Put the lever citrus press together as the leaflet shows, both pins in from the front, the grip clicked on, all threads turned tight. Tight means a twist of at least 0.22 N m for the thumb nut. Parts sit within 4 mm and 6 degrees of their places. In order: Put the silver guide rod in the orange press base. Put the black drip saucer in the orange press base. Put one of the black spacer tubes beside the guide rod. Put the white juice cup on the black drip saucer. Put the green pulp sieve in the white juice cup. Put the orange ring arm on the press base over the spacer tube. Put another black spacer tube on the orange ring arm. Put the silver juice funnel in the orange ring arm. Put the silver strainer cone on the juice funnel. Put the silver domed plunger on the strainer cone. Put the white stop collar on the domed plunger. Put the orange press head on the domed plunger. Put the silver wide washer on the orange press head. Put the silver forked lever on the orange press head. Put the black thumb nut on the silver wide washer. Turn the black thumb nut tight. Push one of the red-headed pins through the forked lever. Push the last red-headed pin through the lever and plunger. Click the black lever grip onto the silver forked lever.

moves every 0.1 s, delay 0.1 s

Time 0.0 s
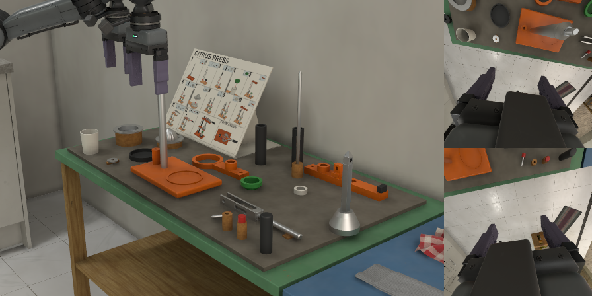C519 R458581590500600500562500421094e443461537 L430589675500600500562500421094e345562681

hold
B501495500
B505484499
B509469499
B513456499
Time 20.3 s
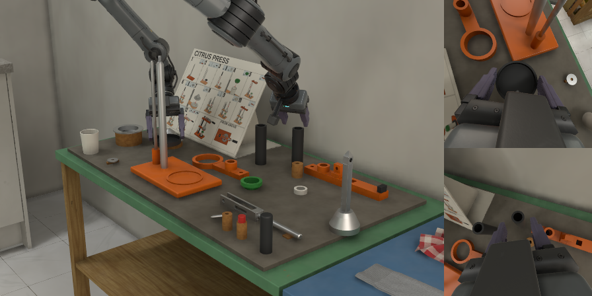C519 R551630685526574562592501461052e506542580 L454649715510578438401501485087e402535742

L469467467499494500500e450483529
L463477461499493500500
L460485457499493500500
L459488456499492500500
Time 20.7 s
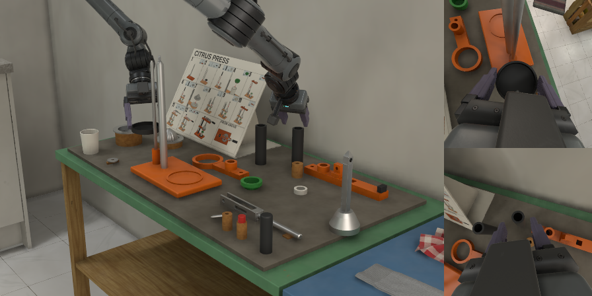C519 R551630685526574562592501461052e507542580 L440637699516577439403501476087e381527755

L461489456499491500500
L463489455499490500500e464502500
L470489452500485499500e469506496
L480489448500480499500
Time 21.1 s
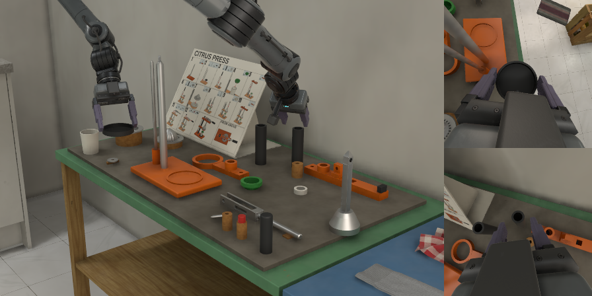C519 R551630685526574562592501461052e507542580 L423632680525577441408500462087e363528756

L494490447499474500500
L509490449499470500500
L522492456500468499500
L530494462501467499500
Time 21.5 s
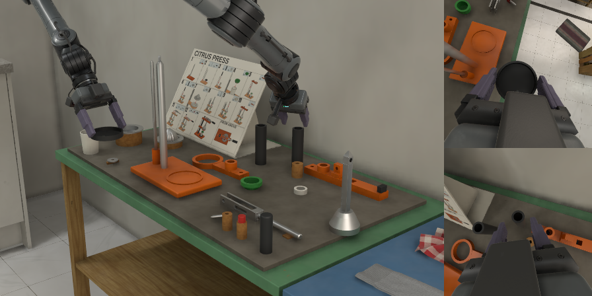C519 R551630685526574562592501461052e506542580 L422627657546577456431500428087e354539750

L537497469501467499500e515550453
L544501476500467499500e523549445
L551507489500469499500e527541446
L555513501501472500500e530530452
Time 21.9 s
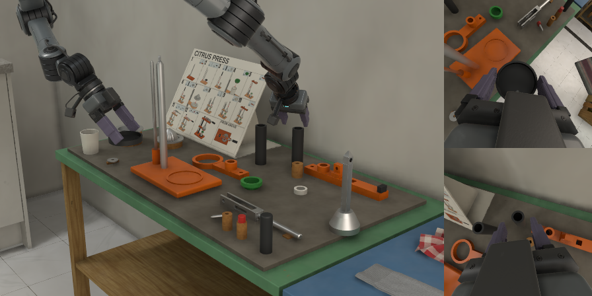C519 R551630685526574562592501461052e506542580 L439627645562577483474500403087e359560730

L557517514501478500500e527518465
L555520523501484499500e521509478
L548526528500489499500e516505485
L542532527500492500500
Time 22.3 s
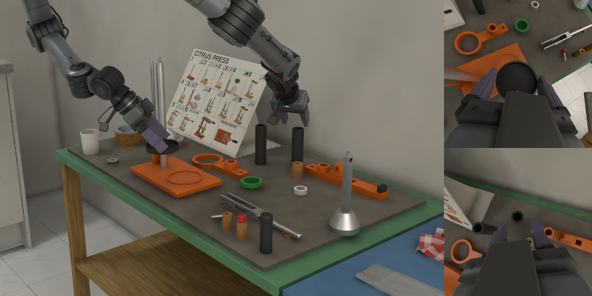C519 R551630685526574562592501461052e506542580 L463635652564577504505501400087e371569713

L530534520500495500500
L517532511500498500500
L507525505
L503516502500500500500
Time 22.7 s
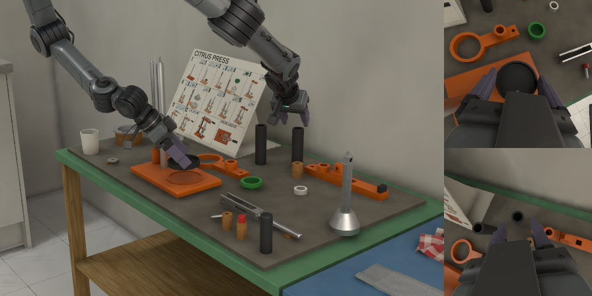C519 R551630685526574562592501461052e506542580 L474649659563577509512501401087e376571706

L502509501
L501506500
L500503500
L500501500
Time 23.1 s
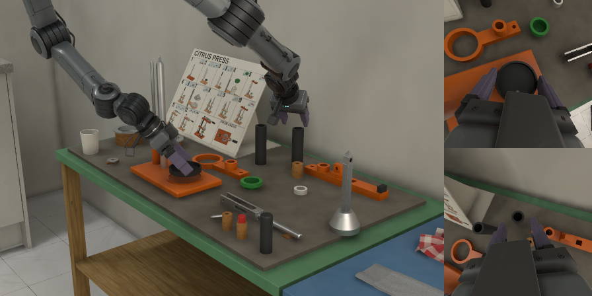C519 R551630685526574562592501461052e506542580 L475653659563577509513501401087e377572704

hold
hold
L500500500
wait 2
R501504503 L499503500
R503508507 L499506499
R503512511 L499507499
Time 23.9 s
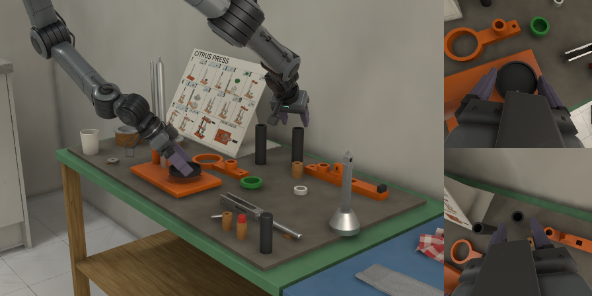C519 R551631685526574562592500461052e506542581 L475654659563577509512501401087e377572704

R505515513 L499508499500500501500
R505515513 L499507500
R504512511 L499505500
R503510508 L499503500
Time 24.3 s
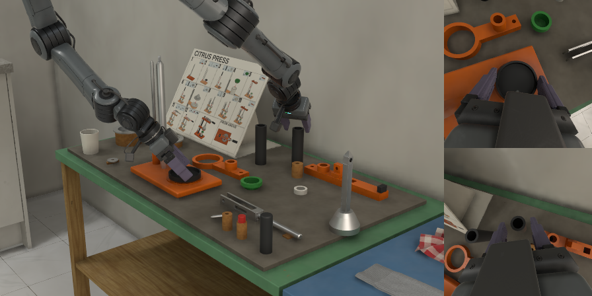C519 R553637690525574562592501461052e504545591 L474657659563577509512501401087e377572702

R503507506 L500501500
R502503503 Le503499502
R500501501
hold
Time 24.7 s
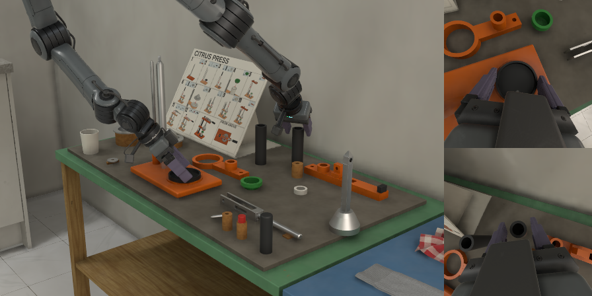C519 R554640693526574562592501461052e502546598 L474658659563577509512501401087e378572702

hold
L500500500
hold
R501500500500500499460 L500500500500500500510
R501500500500500499460
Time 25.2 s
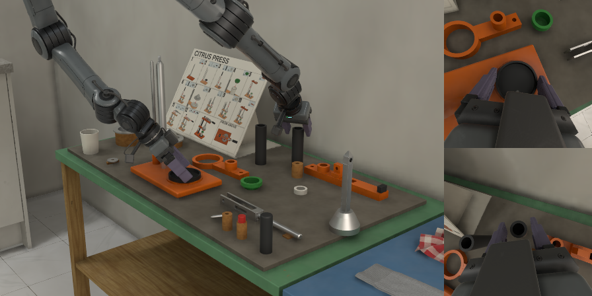C519 R554640693526574562592500461052e502546598 L474658659563577509512501401087e378572702

R500500500500500500460
hold
R500500500500500500464
hold
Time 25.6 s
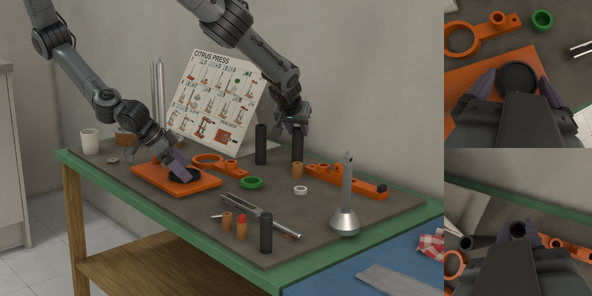C519 R554640693526574562592500461033e501546598 L474658659563577509512501401094e378572702

R500496500 L498497500
R500490500 L494492499
R498479500500499500500 L486485497500500501500
R493467500500497500500e516485476 L477475495499500504500
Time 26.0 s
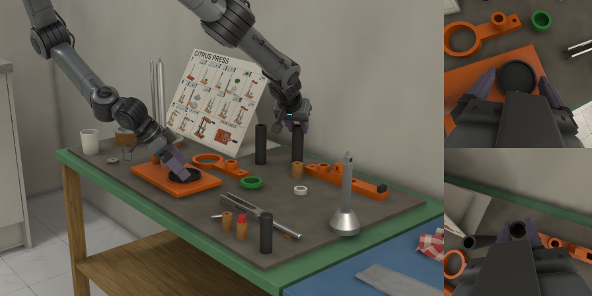C519 R554637693526574562592500461032e502545596 L472655659563577508512501401094e376572703

R486458499500493500500 L469470492496501511500
R477455498500489501500 L463469489493502521500
R472457498500487501500 L460471492493503524500
R470463498500486500500 L460476501494505520500
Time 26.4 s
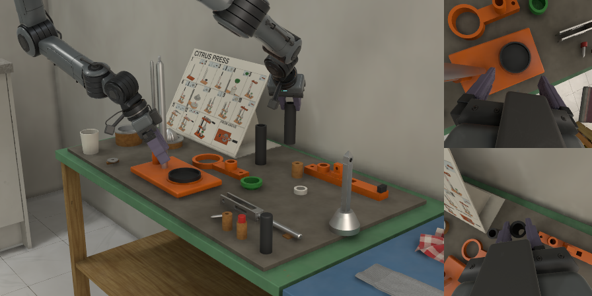C519 R547618693518574565596500473032e509538584 L458642655544590501511496401094e366571709

R468467498500486500500 L460482509494507516500
R464468497500484501500 L457489519495508512500
R458465496500481501500 L454494529496510507500
R452462497500478501500 L453499538497511502500
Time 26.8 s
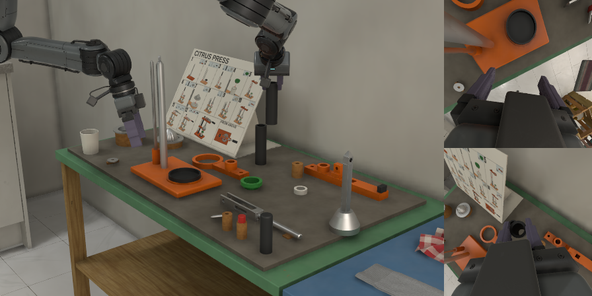C519 R532603691503574567600500495032e513531575 L439635660524597490501489401094e345573694

R450463496500477500500e508480493 L454504543498510498500e459485495
R450463495500477500500 L459507545499510495500
R450462495500477501500 L463507546498509493500
R450463495500477501500 L464507546498508491500
